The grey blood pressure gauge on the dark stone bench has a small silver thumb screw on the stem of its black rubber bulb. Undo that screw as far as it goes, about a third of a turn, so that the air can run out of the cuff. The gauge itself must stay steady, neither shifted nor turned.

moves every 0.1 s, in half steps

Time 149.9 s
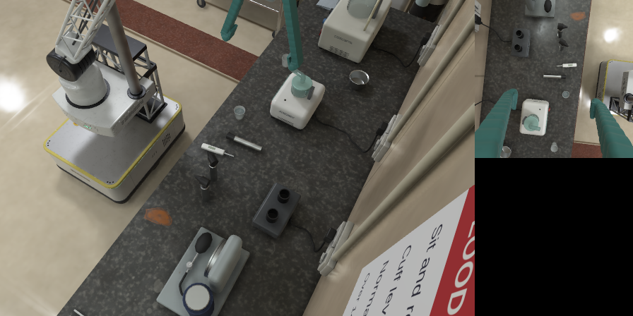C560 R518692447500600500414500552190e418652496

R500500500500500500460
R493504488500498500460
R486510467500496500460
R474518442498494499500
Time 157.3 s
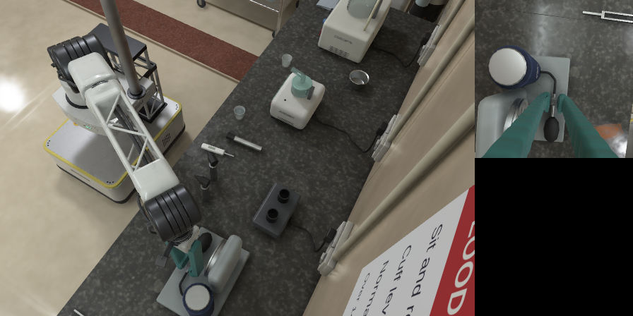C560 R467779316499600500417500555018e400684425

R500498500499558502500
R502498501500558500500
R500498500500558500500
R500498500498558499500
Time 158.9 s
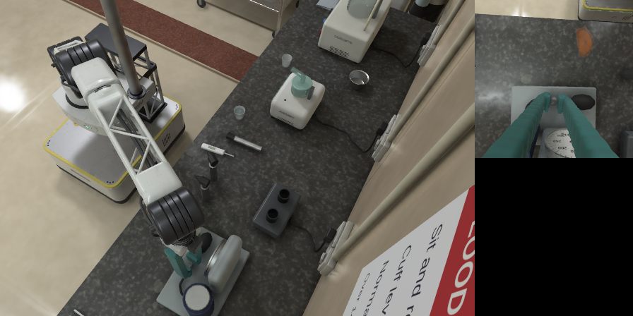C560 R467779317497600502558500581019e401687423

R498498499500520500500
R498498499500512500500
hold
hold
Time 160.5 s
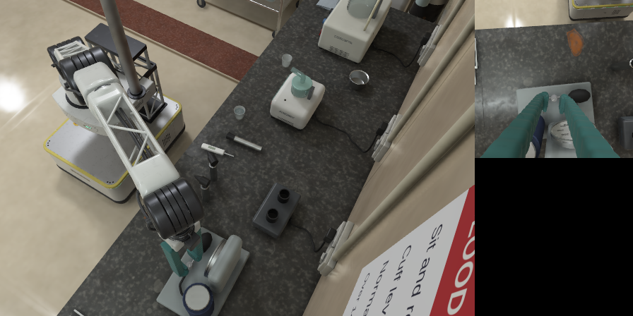C560 R467766316498600502566500575029e403690421

R486416513
R479418519
R475422525
R470422529
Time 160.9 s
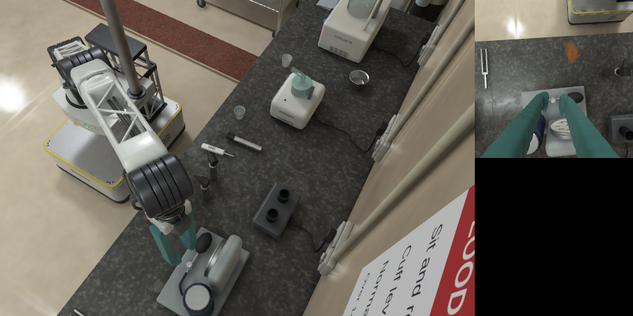C560 R463749320498600501566500575029e402690420

R470428529
R473440526
R481460518
R489482512
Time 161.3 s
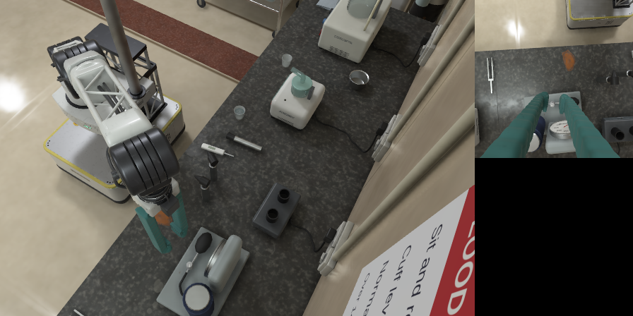C560 R459738324498600501566500575029e400686422

hold
hold
hold
hold
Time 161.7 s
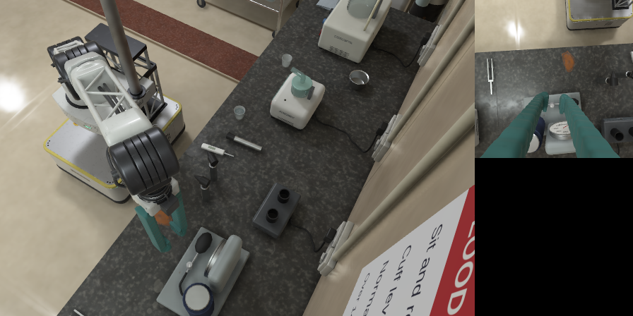C560 R458737325497600502566500575029e400687422

hold
hold
hold
hold
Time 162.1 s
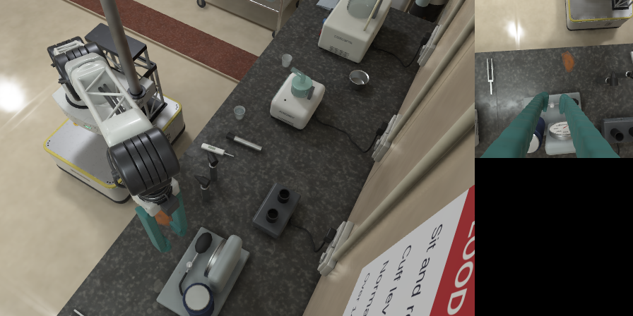C560 R458738325497600502566500575029e400688422

hold
hold
hold
hold
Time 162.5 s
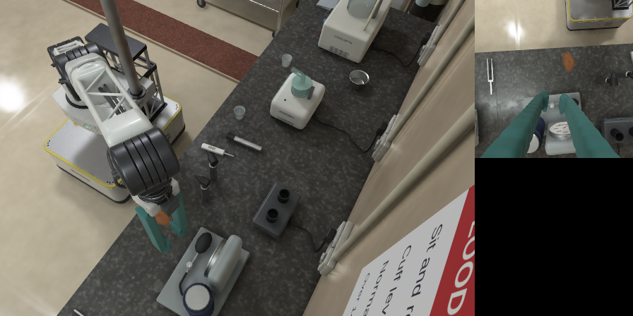C560 R458738325497600502566500575029e400688422

done
